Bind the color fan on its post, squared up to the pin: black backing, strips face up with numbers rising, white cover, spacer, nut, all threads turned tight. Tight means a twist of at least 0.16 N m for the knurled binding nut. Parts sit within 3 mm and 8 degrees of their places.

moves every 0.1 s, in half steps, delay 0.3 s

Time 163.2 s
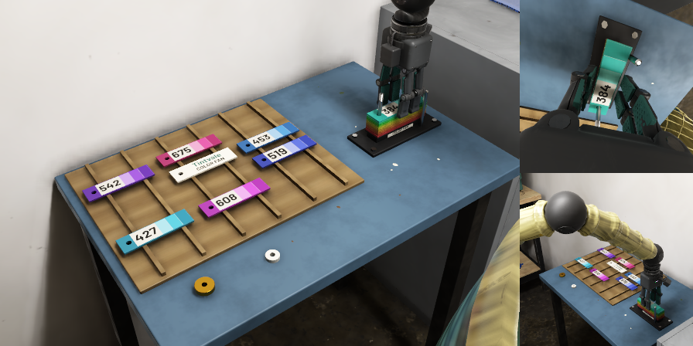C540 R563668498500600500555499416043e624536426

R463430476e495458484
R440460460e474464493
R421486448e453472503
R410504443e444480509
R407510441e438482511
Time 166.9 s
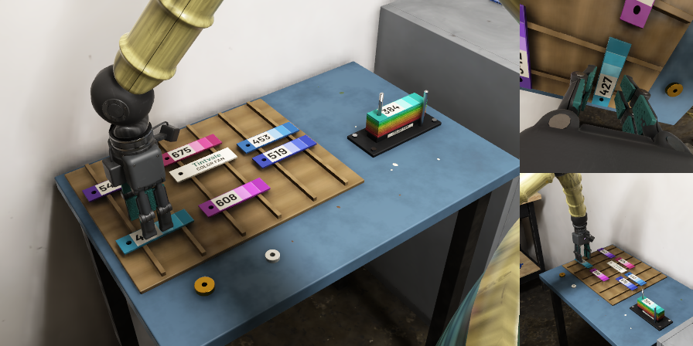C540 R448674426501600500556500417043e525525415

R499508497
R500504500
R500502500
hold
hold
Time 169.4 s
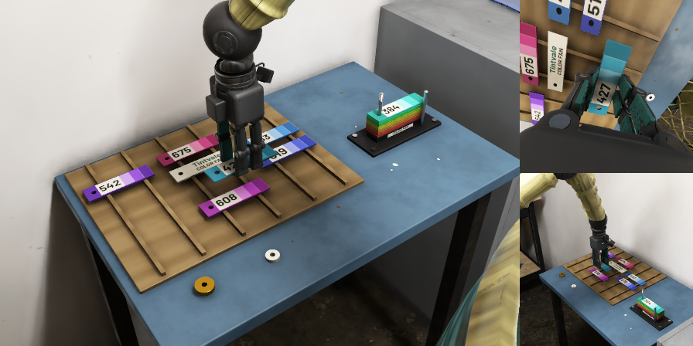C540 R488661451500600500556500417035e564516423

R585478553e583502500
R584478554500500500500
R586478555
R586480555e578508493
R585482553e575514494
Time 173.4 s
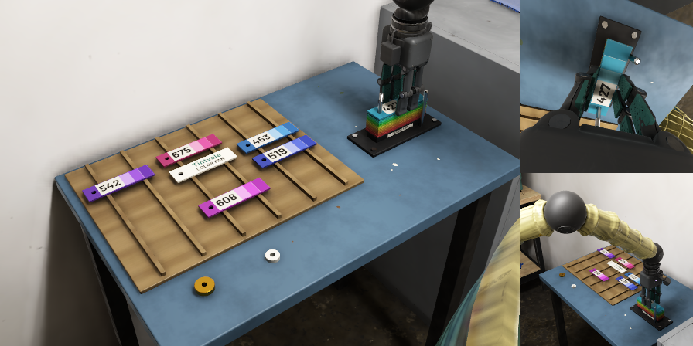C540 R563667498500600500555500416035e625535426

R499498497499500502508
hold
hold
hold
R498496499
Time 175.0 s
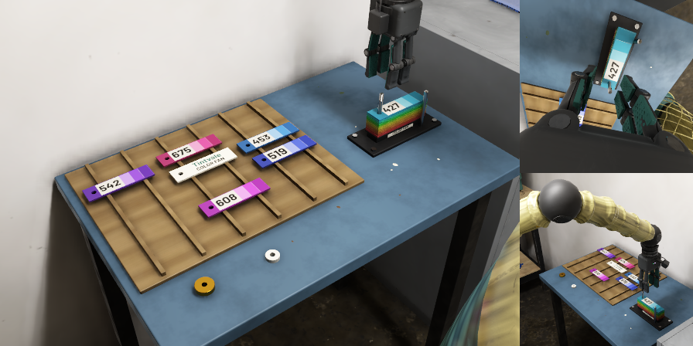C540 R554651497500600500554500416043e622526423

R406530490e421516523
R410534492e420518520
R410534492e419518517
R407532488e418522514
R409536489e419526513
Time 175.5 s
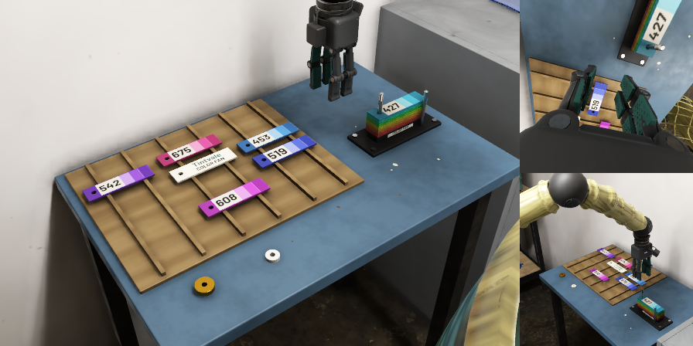C540 R526655493501600500555500416043e599527429

R418542489e425530511
R445546494e444530509
R472546497e466530510
R489530499
R498514499
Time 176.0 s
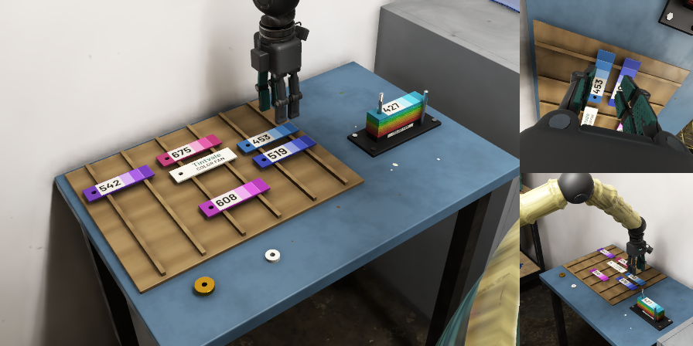C540 R501666491501600500555499416043e576533433

hold
R500500500500498500500
hold
hold
hold
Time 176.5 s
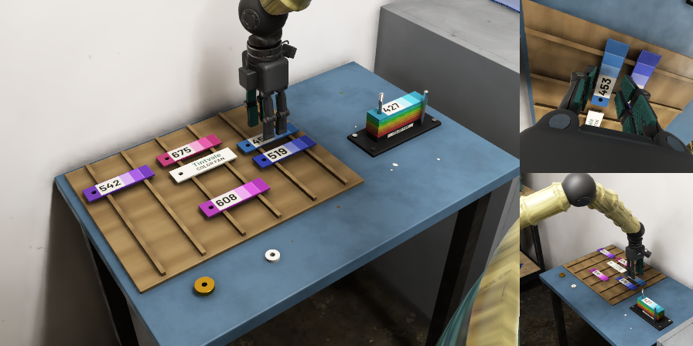C540 R497673490500600500555500416043e570538434

R501498498
hold
hold
R500500500
R502500501
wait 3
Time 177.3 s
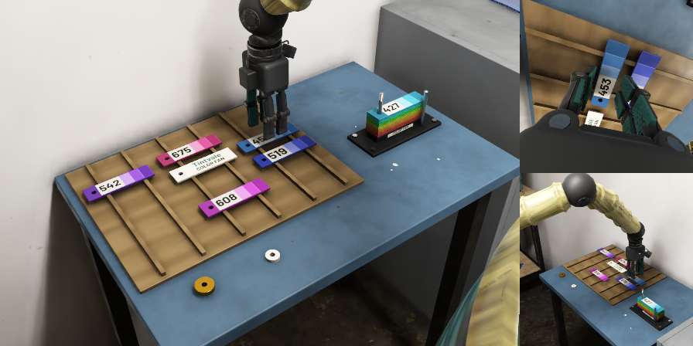C540 R498673491500600500555500417043e570538434

R501508498
R504518497
R503522499
R500518500500502500500
R501512498
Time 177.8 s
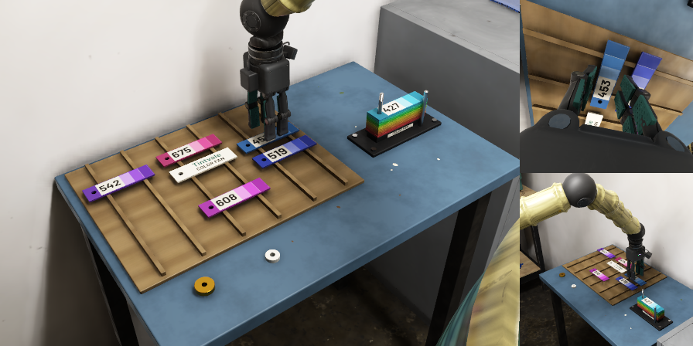C540 R498675491500600500555500417043e570539434

R501508498
hold
hold
hold
R499498497500500500485
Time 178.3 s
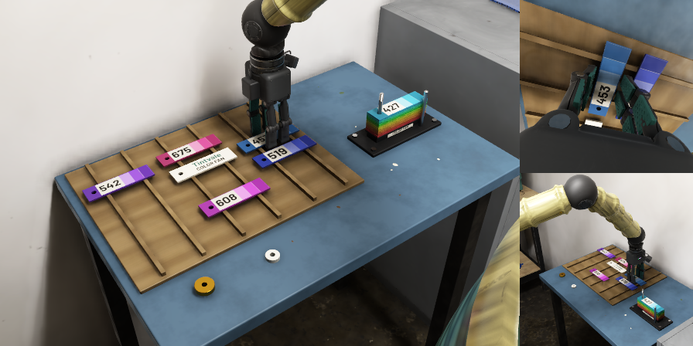C540 R499679491500600500555500416043e569541435

hold
hold
hold
R501490498
R503472499502500501492e515486497
R513452500e530474493
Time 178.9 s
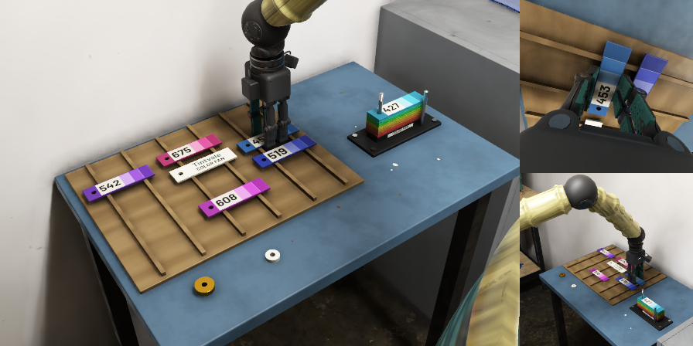C540 R498679491500600500555500416035e569541435

R534438504e547464491
R555434506498498499500e562460489
R575436507e577462486
R586440508e585466483
R591440511e589470480
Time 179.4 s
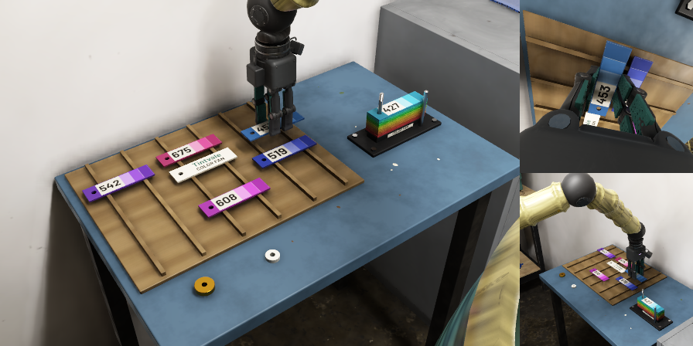C540 R502670491500600501555501416035e576535434

R596448511501498498500e589476480
R600462511e590484478
R605478511e587496479
R606490512498498499500e584504480
R604498513e579510482
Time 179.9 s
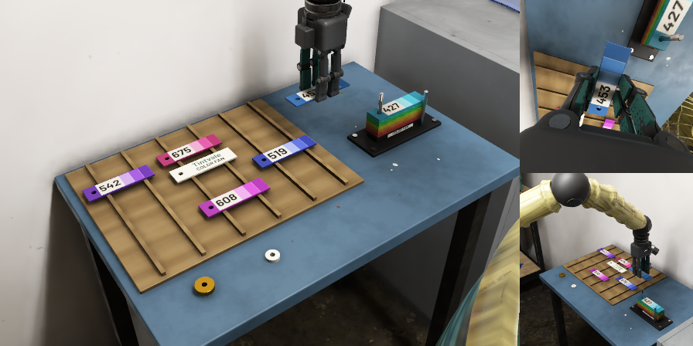C540 R526654494499600500556501417035e600526429

R600500511e574514482
R583506509e559514485
R560512506e539512491
R534514504e518508496
R513510502e504506500
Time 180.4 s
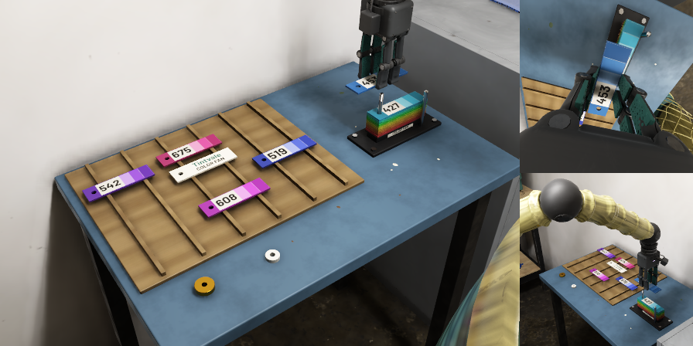C540 R554651497499600500557500418035e624528423

R501504498
R497500496
hold
hold
hold
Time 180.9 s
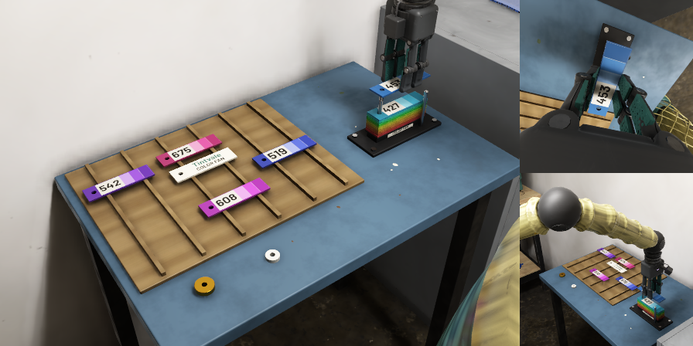C540 R564654499500600500557500418035e629530422

hold
hold
hold
R502506501
R502512501
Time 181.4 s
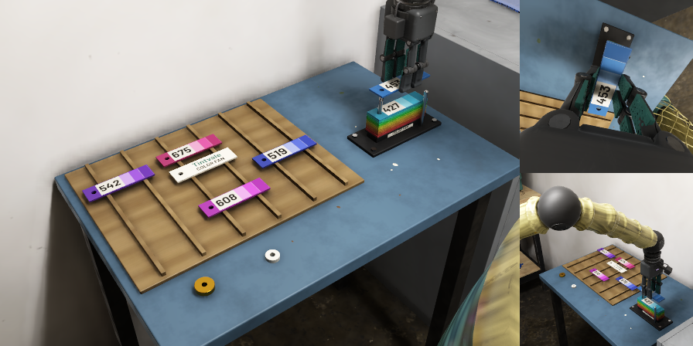C540 R563654498500600500557500418035e629530422

R502516501
R500522500
R500538500
R503552499e484518514
R503550499502504496500e485516512
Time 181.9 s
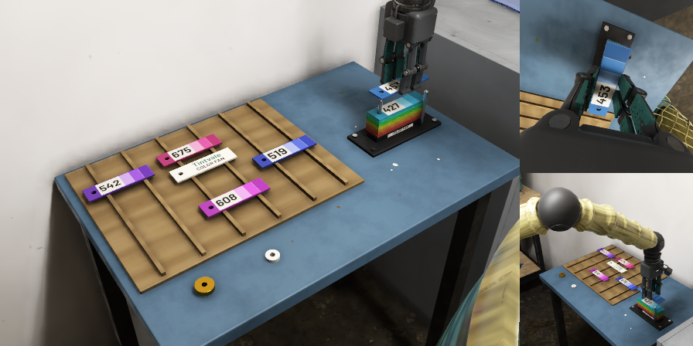C540 R563656498499600499557500418035e629532423

R501530498e491512509
R501512498503504499500e495506504
R499512497e500510504
Re504508502
hold
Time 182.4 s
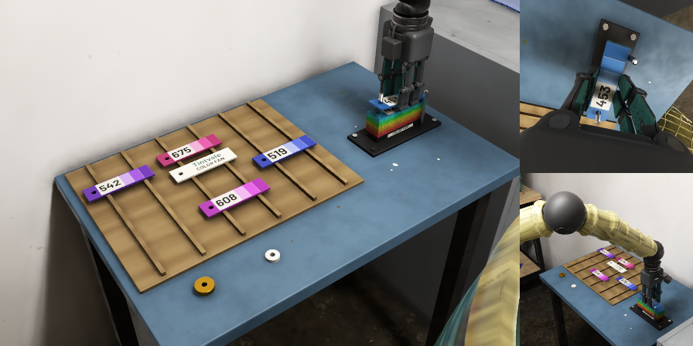C540 R564665499501600500556500417035e626534425

hold
hold
R498500499500500500500
hold
hold
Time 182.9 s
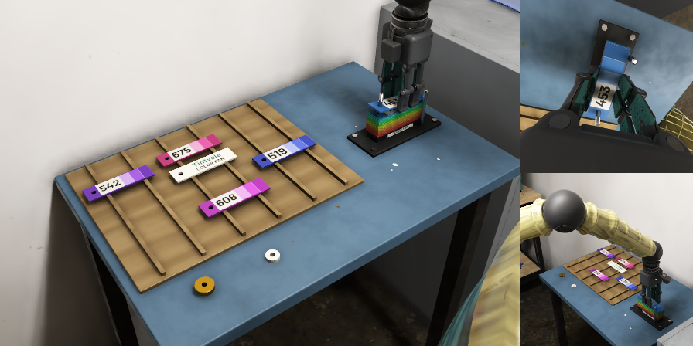C540 R564665498502600501555500416035e625534425

R500500500
R500498500500500500500
hold
R498500499
hold
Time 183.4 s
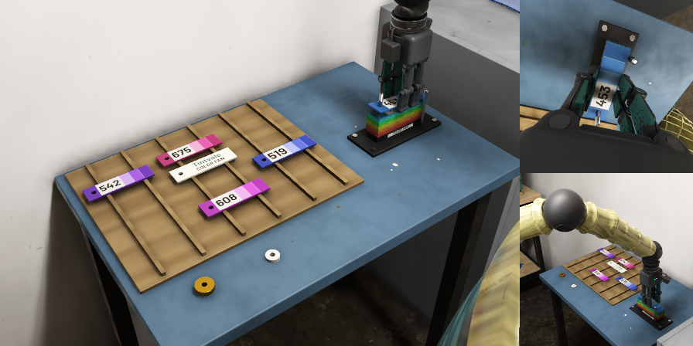C540 R564665498502600502555500416035e624534425

R498498499500500500500
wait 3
R501500498500500500510
R501502498498500504508
R501506498497502505500
hold
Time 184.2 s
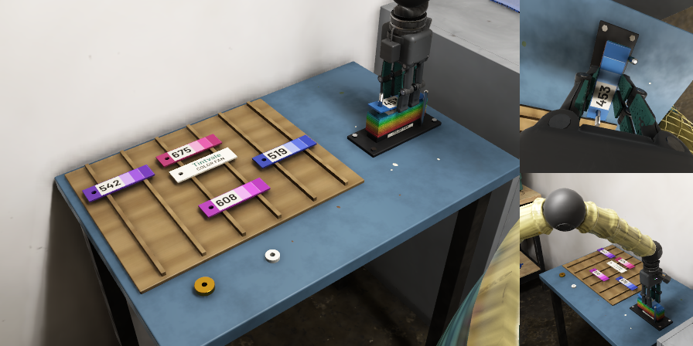C540 R564665498503600502555500417035e624534425

hold
hold
R497492496
R497472496
R495452497e515484488
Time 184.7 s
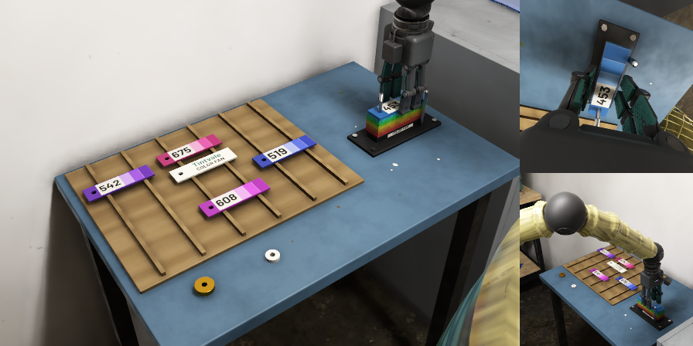C540 R564667499500600500555500416043e626535425

R485434494
R471430487
R444448478e475472496
R419478470498500499500e455484509
R405498467e438488516
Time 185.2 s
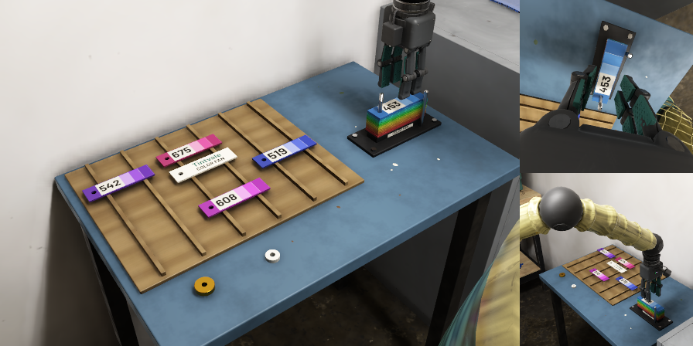C540 R562655498500600501555501416043e627530423

R401512465e429494520
R404524464e426502521
R406532468e424506522
R409538471e422510521
R411542472e419512517
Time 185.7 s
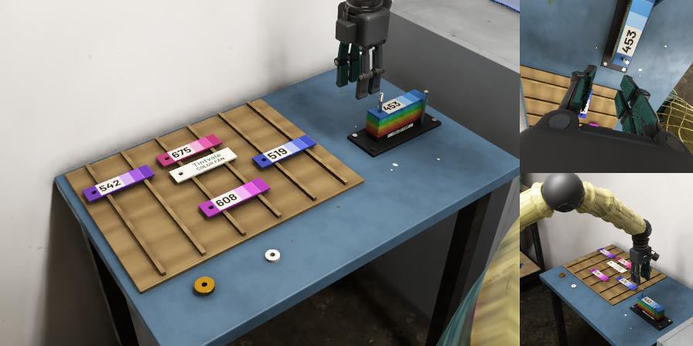C540 R538652490501600500555500416043e613523424

R412548471e418518516
R414548470e420522515
R439550478e436526515
R468550488e460528513
R488536496
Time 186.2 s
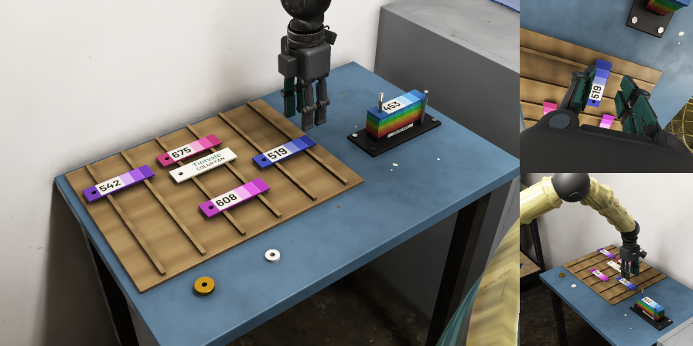C540 R513664481501600500555499416043e590526429

R498518499
hold
R499500497
hold
hold
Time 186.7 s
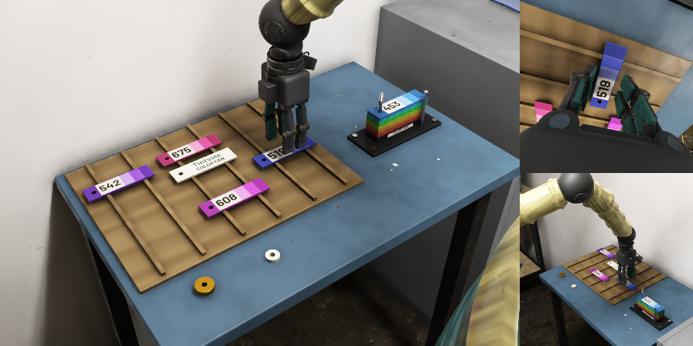C540 R506674479500600500555500416043e579532432

hold
R501498498
hold
R498508499
R498518499
R498522499
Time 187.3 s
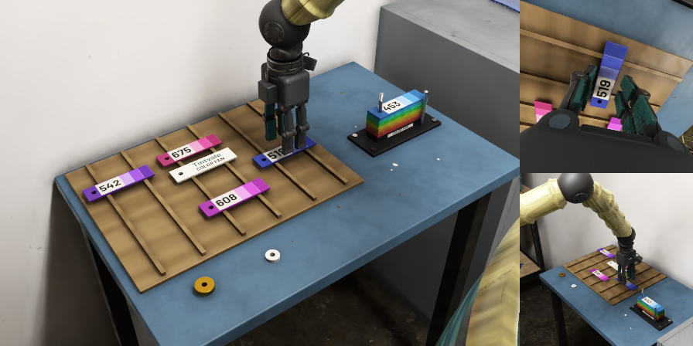C540 R506674479500600500555500416043e579532432

R500518500
R500512500
R499508497
hold
R500500500
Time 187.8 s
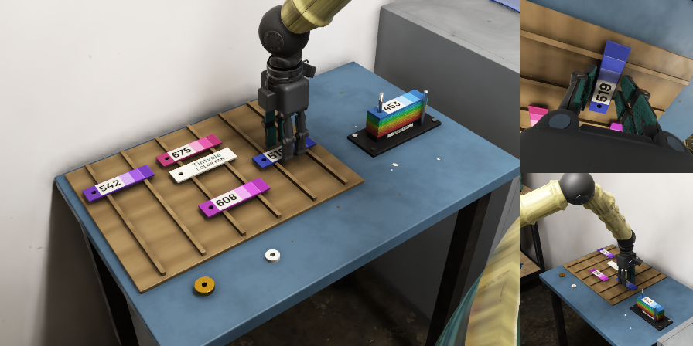C540 R506678479500600500555500416043e577534433

hold
hold
R498498499500500500485
hold
hold
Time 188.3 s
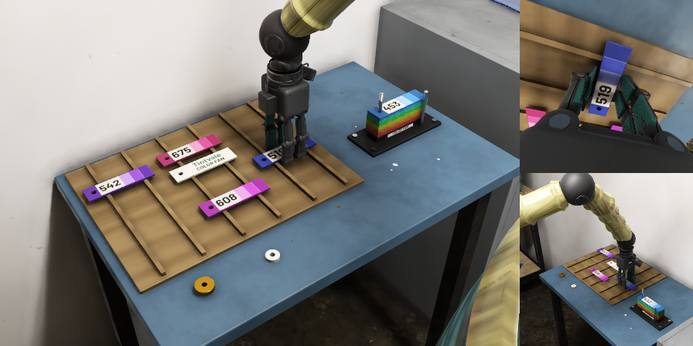C540 R506679479500600500555500416043e576535433

R501500498
R501498498
R501484498500500500492e510494498
R504466502e519484494
R518446505e532472490
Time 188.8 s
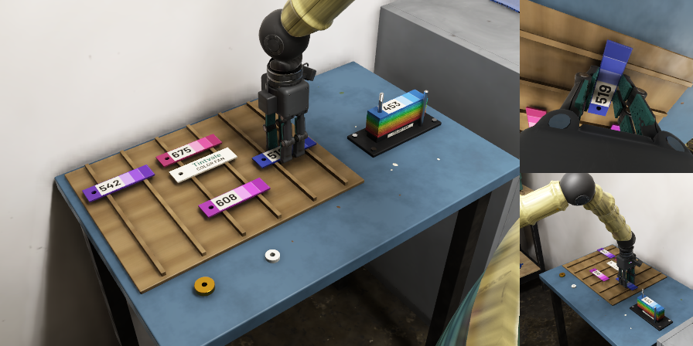C540 R506679479500600500555500416035e576535433

R534432508e550466485
R553428516500498500500e566468485
R570432522e578472484
R575438525e581478483
R580444528e580484480
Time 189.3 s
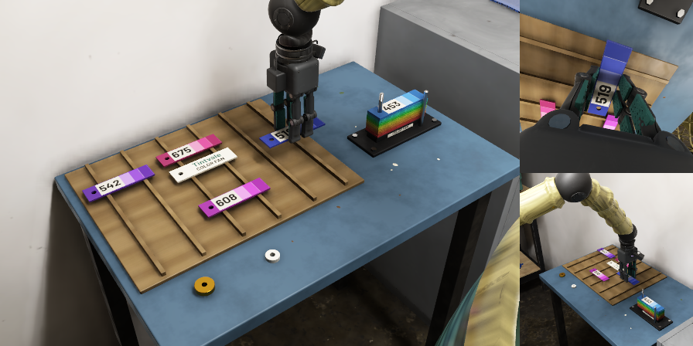C540 R511666481500600500555500416035e584529431

R586456530499498497500e579494482
R592472531e576502483
R595488533e573510485
R597496534e572518487
R594500532501498498500e565518486
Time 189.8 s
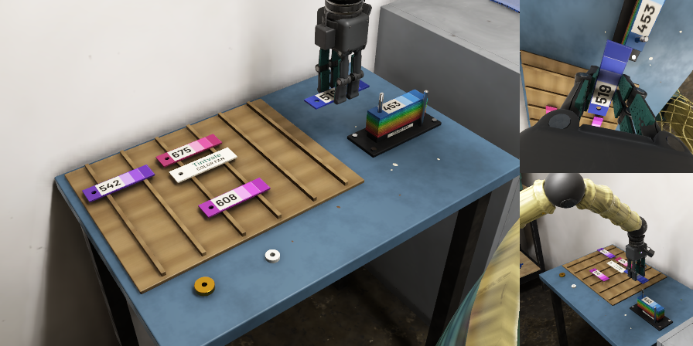C540 R534652488500600500556500417035e607524426

R585504528e556518488
R563508521
R543512513
R521512506
R504506500
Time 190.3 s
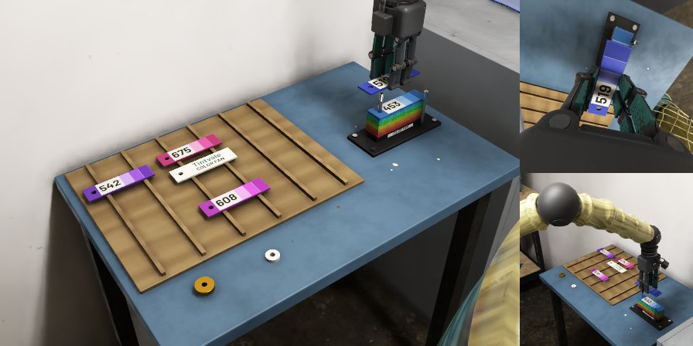C540 R559651497500600500557500418035e626528422

R497502496
R496500495
hold
hold
hold
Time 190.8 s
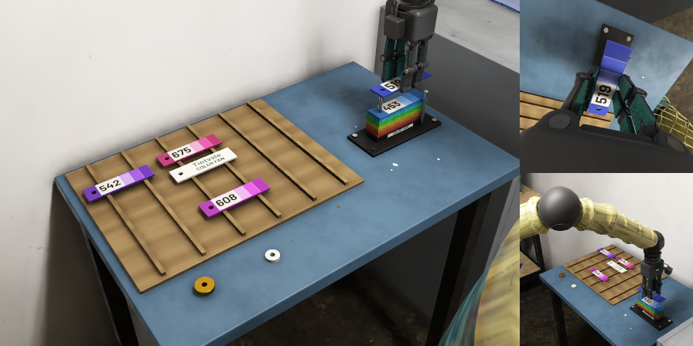C540 R564654499501600500557500418035e629530422

hold
hold
hold
R502502501
hold
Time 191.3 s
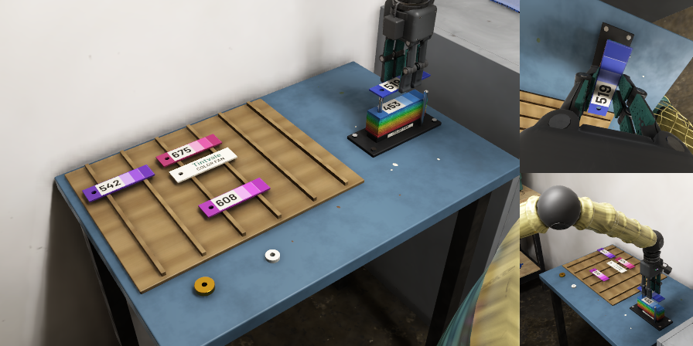C540 R563654498501600500557500418035e628530422

hold
R498498499
hold
hold
hold
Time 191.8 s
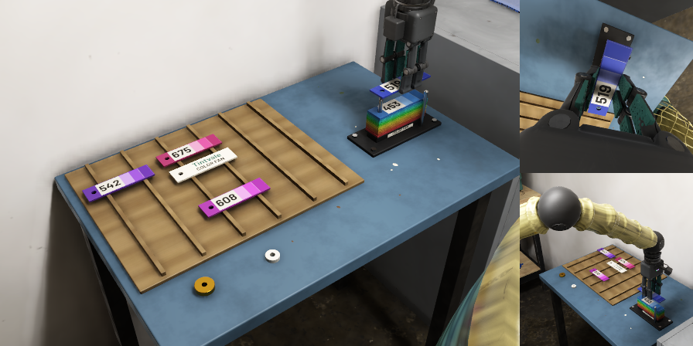C540 R564655499501600500557500418035e629530422

R497496496
hold
hold
hold
hold
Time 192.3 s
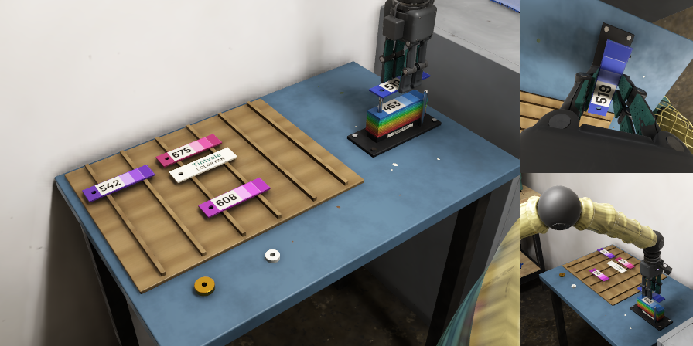C540 R563654498501600500557500418035e628530422

R502502501
R500504500
R499506497
R499510497
R499522497e502516505
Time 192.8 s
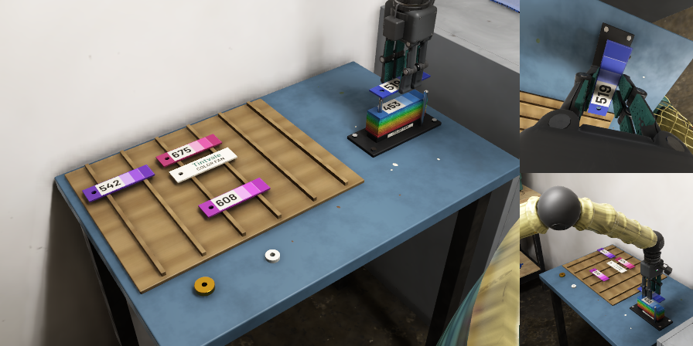C540 R563655499501600500557500418035e628530422

R498532499
R501536498502502501500
R501536498502506501500
R499524497
R499508497
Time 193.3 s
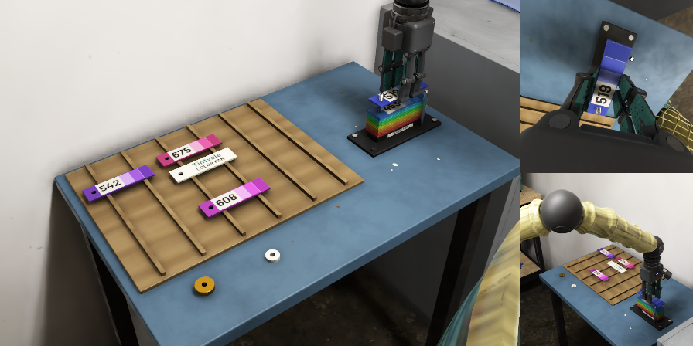C540 R563661499501600500557500418035e628533424

R499500497
R499500497500500500500
hold
hold
R498500499500500500510
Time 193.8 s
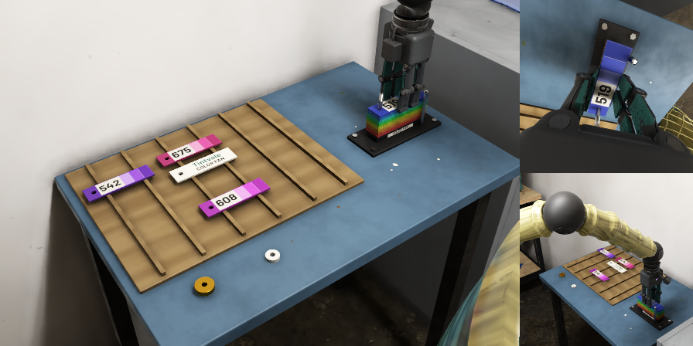C540 R564665498500600501555500416035e626535425

R498500499500500500508
hold
hold
R501496498
hold
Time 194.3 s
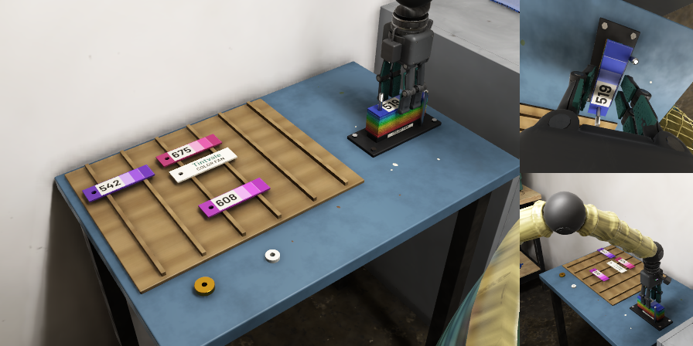C540 R563666498500600500555500416044e626535425

R498492499
R498474499e510492494
R496452498e514480487
R486438493e506470485
R466436487e493468487
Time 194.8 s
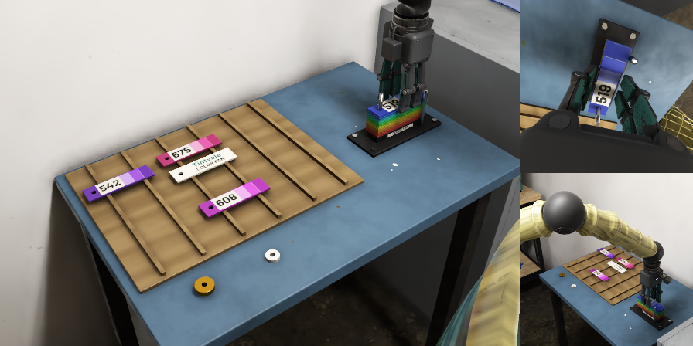C540 R564665498500600500555500416043e626535425

R440456481e469472500
R419482474e447480511
R405500471e433486517
R399508469e427492519
R400510467e426496518
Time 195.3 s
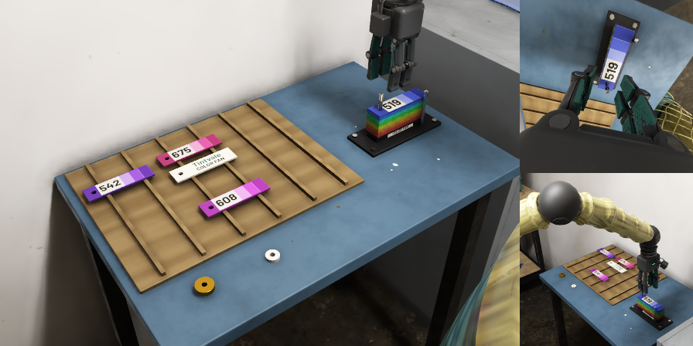C540 R554651496500600500555500416043e625527422

R402510468e425496515
R405512471e426498514
R405514474e424502513
R404514473e421502509
R401510470e420502506
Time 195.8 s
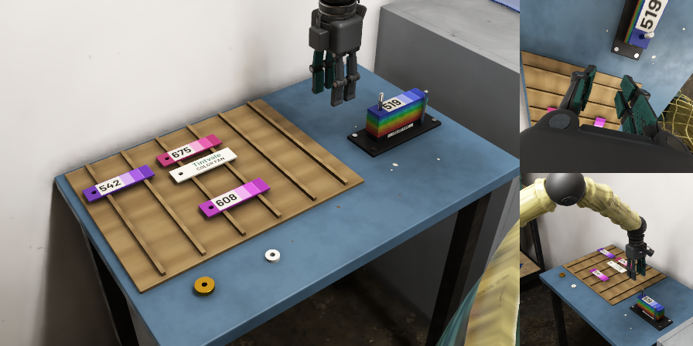C540 R527653487501600500555500416043e604524427

R401508470e419504504
R403508470e418506503
R403510470e419508501
R401510470e420512499
R401512470500500500500e419516497
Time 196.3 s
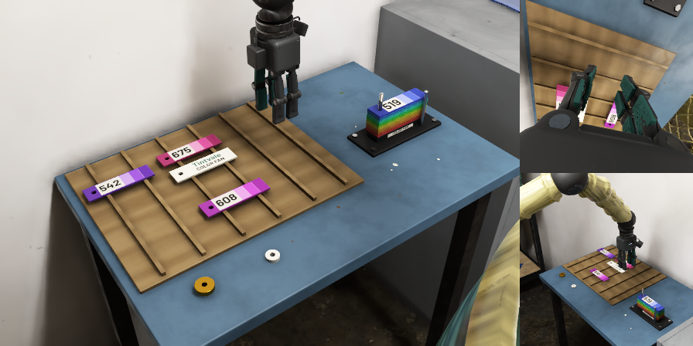C540 R499657479501600500555500416043e581524429

R403510470e420516493
R403510470e421516491
R403510470e420518489
R403510470e421522487
R401512470e422526485
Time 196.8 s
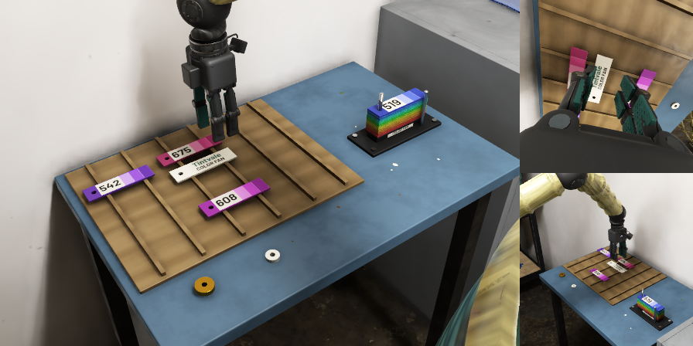C540 R472660471501600500555499416043e557527428

R403512470e423528483
R403512470e424530481
R406518472e425536480
R414526474e430540480
R440536481e448540487
